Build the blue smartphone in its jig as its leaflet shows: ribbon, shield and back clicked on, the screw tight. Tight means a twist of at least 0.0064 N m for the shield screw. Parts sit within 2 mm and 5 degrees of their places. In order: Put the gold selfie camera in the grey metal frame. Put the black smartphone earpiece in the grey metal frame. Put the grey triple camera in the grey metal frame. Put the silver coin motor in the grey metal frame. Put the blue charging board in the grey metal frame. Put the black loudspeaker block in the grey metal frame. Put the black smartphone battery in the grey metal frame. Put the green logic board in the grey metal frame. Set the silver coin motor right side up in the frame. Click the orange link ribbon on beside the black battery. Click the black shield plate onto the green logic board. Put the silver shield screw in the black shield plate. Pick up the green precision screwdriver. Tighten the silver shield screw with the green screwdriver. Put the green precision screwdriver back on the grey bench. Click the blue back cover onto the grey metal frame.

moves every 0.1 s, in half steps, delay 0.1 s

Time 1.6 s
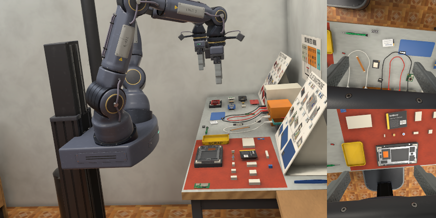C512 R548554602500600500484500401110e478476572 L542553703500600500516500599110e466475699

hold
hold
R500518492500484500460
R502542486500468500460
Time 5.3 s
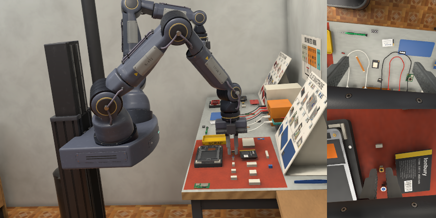C512 R554621585500600500599500483014e511501560 L542554703500600500516500599110e466475700

hold
hold
hold
R498498498500500500497
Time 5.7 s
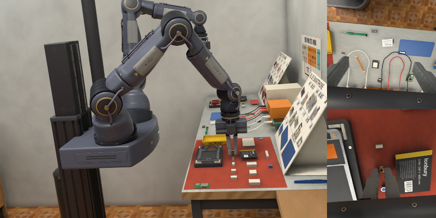C512 R554621585500600500599500483010e511501561 L542554703500600500516500599110e466475700

hold
hold
R500494500
R500486500
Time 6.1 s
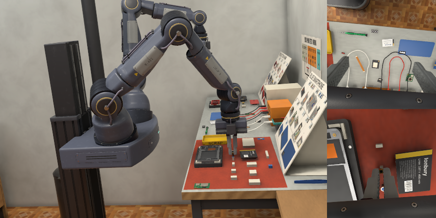C512 R554621585500600500599500483007e511501560 L542554703500600500516500599110e466475700

R498478500500500500496
R496472500
R498474500
R498486498500500500509
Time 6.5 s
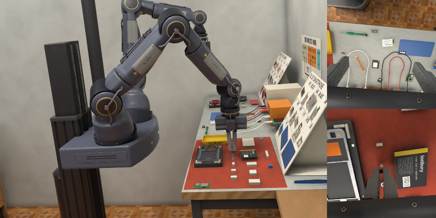C512 R554615585500600500599500483006e508498560 L542554703500600500516500599110e466475700

R498496498
hold
hold
hold
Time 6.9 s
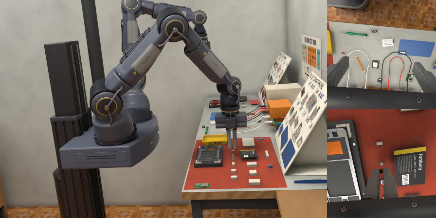C512 R554615585500600500599500483007e508498560 L542554703500600500516500599110e466475700

hold
R490490512
R478480528
R462482552500498500500
R448494570500496500500
R442502578500494500500
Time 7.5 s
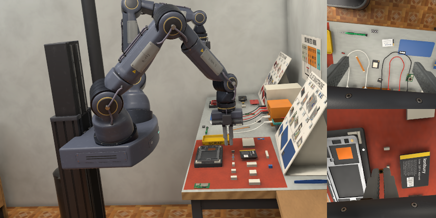C512 R548612593500600500599500484007e505495565 L542554703500600500516500599110e466475700

R446506570
R466516544502496500500
R484524518
R494520504
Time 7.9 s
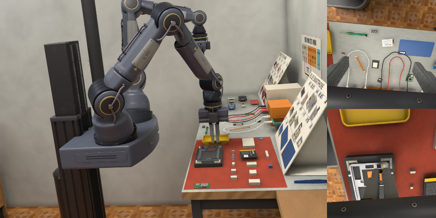C512 R540614605500600500599500487007e505494572 L542554703500600500516500599110e466475700

hold
hold
hold
R498502494498502498500
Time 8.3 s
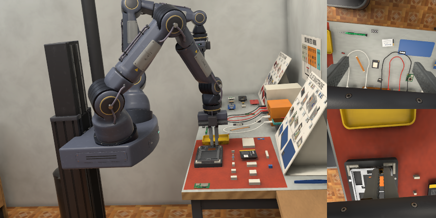C512 R539617605500600500599500487007e506495573 L542554703500600500516500599110e466475700

R496506490
R496508492
R498506496500500500514
R498504498500500500506
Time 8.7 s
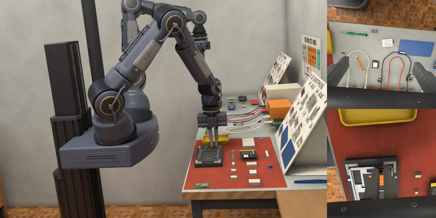C512 R539618604500600500599500487007e506495573 L542553703500600500516500599110e466475700

hold
hold
hold
R500504498
hold
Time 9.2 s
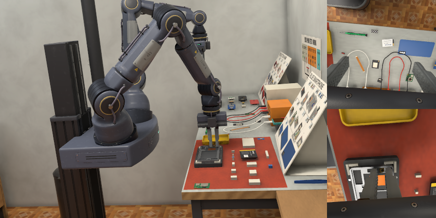C512 R539618604500600500599500487013e506495573 L542554703500600500516500599110e466475700

hold
R500500496498504488500
R498498494498506480500
R498498494498506484500
hold
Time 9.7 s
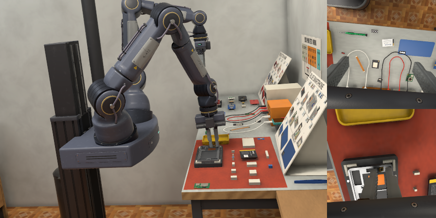C512 R539618604509600499598491484013e504493577 L542554703500600500516500599110e466475700

R500500498500500498500
R500500498
R500500498
R502498498
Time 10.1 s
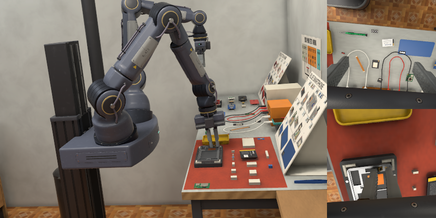C512 R539618603510599498598490484013e503492578 L542554703500600500516500599110e466475700

hold
hold
hold
hold
R500498498
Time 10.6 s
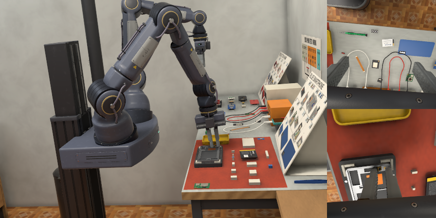C512 R540618603510599498598490484013e503492578 L542554703500600500516500599110e466475700

R502498498
hold
hold
hold
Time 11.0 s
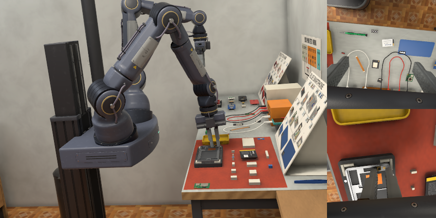C512 R540618603510599498598490484013e503492577 L542554703500600500516500599110e466475700

hold
R498496500
R498494500
R502496500500500506500
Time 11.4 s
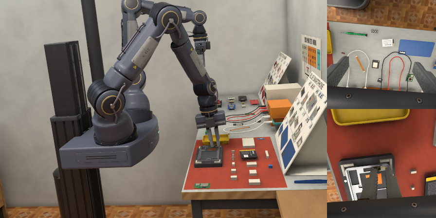C512 R540617603510599498598490484013e503492577 L542554703500600500516500599110e466475700

R508498500502500514500
R508502498
hold
R498502500500500500500
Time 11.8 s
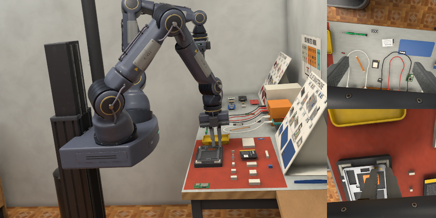C512 R542618603504600499599496484013e506495574 L542554703500600500516500599110e466475700

hold
R498502498
R496500498
R494500498
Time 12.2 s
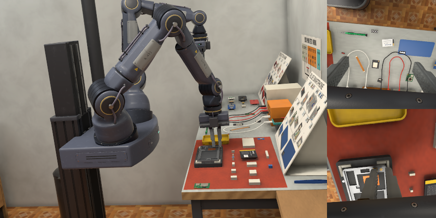C512 R542618603504600499599496483013e506495574 L542554703500600500516500599110e466475700

R494498500
R494498500
R494498500
R494500500
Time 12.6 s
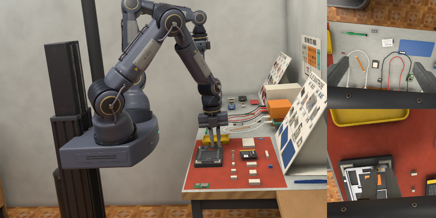C512 R541618604504600499599496483013e506495574 L542554703500600500516500599110e466475700

R494500500
R492500500
R492498500
R494494498
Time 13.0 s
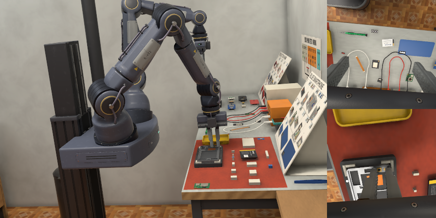C512 R540618604504600499599496483013e505494575 L542554703500600500516500599110e466475700

R496492498
R492492500502500504500
R486496502502500508500
hold
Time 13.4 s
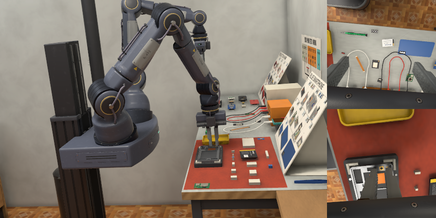C512 R538617604501600500599499483013e505494573 L542554703500600500516500599110e466475700

hold
hold
R498476492500500500503 L502516484500502500460
R500456480 L510536468500504500460
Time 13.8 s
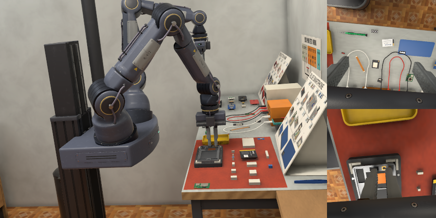C512 R538617604500600500599500483013e505494573 L542554703500600500516500599110e466475700

R504458446 L516556450500508500460
R510474410 L520570438500510500460
R514482386 L524582428500510498460
R514486380 L524584426500510498460
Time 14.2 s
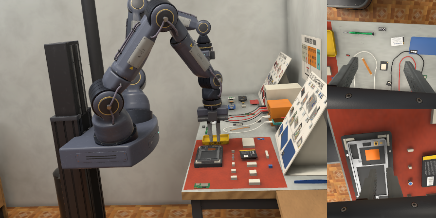C512 R540609588500600500599500483016e499489559 L547569690500600500522500598064e477476699

R512488382 L524584428500510498460
R512488380 L524586428500510500472
R514488380 L524586428500510500500
R514488380 L526586428500510498500
